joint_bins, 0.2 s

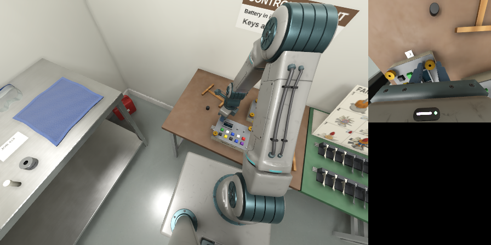R joints -14 40 0 124 0 17 -53, 456 100 64, 0 0 -100, 93 -38 0, 33. Torso joints 572. Base. Camera -15 172 785, 45 16 -88, 34 -94 0

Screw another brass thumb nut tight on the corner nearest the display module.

140 129 142 128 98 128 70 77 129 128 128 128
